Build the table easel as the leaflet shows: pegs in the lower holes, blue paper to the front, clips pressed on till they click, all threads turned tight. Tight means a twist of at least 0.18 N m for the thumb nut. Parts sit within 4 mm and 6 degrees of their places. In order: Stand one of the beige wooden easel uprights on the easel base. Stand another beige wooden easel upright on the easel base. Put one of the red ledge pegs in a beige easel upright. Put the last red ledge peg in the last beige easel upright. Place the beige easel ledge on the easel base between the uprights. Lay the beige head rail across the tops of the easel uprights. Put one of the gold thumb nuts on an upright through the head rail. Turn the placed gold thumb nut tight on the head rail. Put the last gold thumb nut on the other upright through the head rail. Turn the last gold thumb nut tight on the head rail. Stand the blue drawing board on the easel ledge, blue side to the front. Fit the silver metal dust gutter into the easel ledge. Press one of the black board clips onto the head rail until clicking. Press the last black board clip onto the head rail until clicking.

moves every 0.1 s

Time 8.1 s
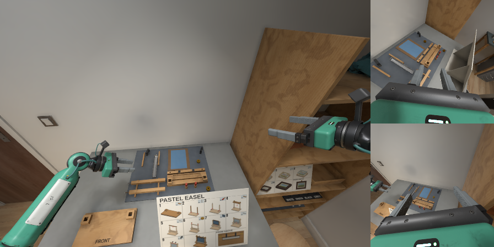C539 R579570335455544578586498552110e639623255 L437648346576559529543488411044e373635242 E494538

L495555501502509506500e509507504
L495554500502509506500e510507506
L495554500502510506500e511507509
L496555501502510506500e513507512
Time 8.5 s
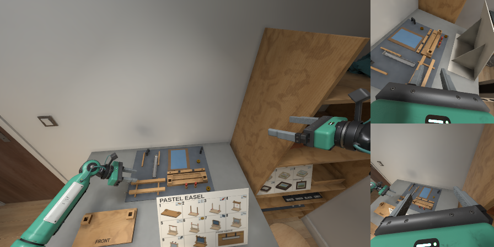C539 R579570335455544578586498552110e639623255 L435672346574564519530494405044e377638245 E494538

L498555501502510506500e515507514
L500553500502510505500
L502548500502510504500
L504541500501508504500
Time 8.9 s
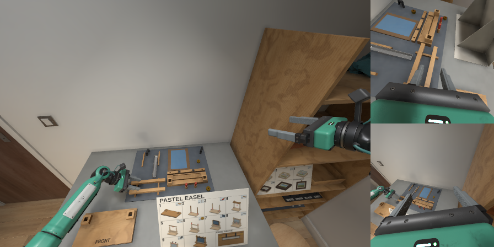C539 R579571335455544578586498552110e639623255 L435695347572568510515498401044e384641251 E494538

L504528500501505503500
L502517500501503502500
L501507500
L500501499500501501500
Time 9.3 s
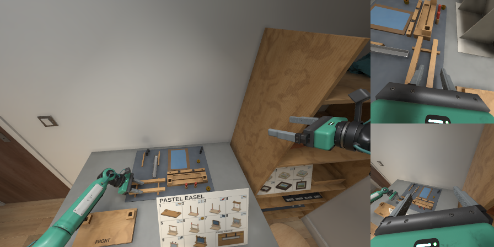C539 R579571335455544578586498552110e639623255 L437704347571570507510500400044e387642254 E494538

hold
hold
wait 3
L499498498
hold
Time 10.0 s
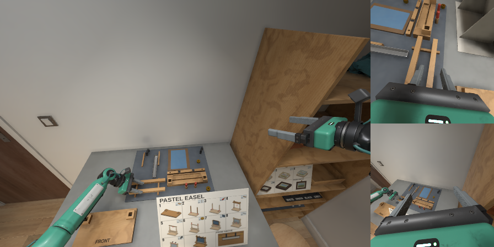C539 R579571335455544578586498552110e639624255 L437704347570571506509499400044e387642254 E494538

L500499499
hold
hold
L501501499
L504504500
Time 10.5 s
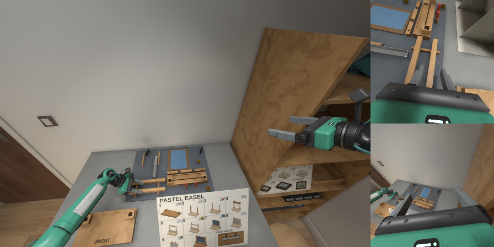C539 R579571335455544578586498552110e639623255 L437705347570571506509499400044e387642254 E494538

L508510500
L510513500500500499500
L512515500
L512515501
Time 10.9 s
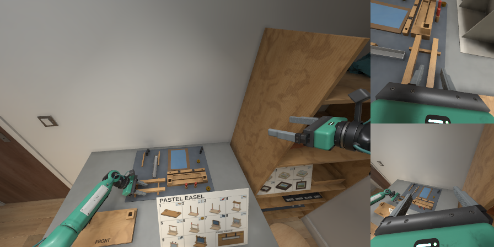C539 R579571335455544578586498552110e639623255 L442711348571570506509499400044e391644256 E494538

L512513500
L510509500
L506506500
L504503500
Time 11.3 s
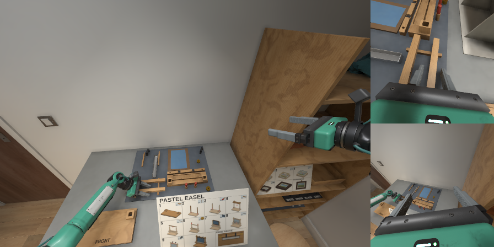C539 R579571335455544578586498552110e639623255 L446715348571570506509499400044e394645258 E494538

hold
L500500499
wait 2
L499499499500500500460
L499499499500500500460
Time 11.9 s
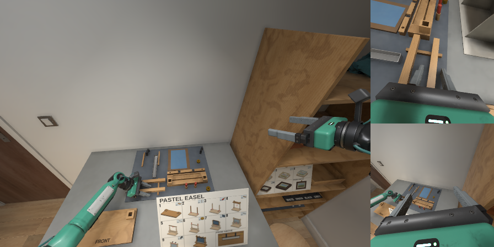C539 R579571335455544578586498552110e639623255 L446715348571570506509499400041e395646258 E494538

L499499499500500500460
hold
hold
L500497499
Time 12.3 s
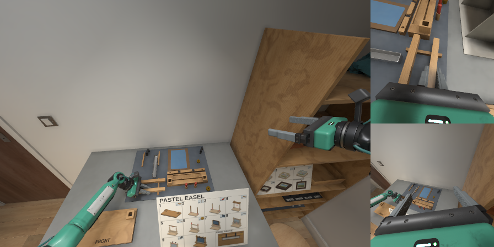C539 R579571335455544578586498552110e639624255 L446715348571570506509499400018e395646258 E494538

L500493499
L500487498499499500500e498501496
L500483497498497499500
L500481494495494499500
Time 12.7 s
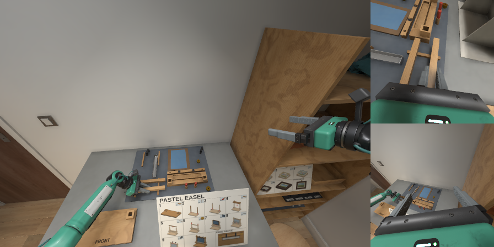C539 R579570335455544578586498552110e639623255 L446709347571570506512496401018e393646256 E494538

L500480492492492499500
L500481491489489499500
L501483489488488498500
L500484488487487498500
